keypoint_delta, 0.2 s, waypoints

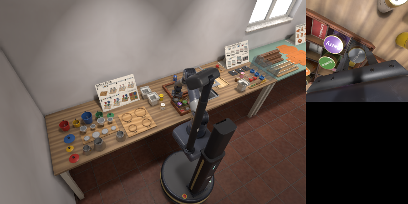R 271 1441 1436, 0 100 0, -95 0 31, 49. Base. Camera 1510, 1 72 70, 100 -1 0

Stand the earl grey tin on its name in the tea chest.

R500502499491501504509501498 B500500500
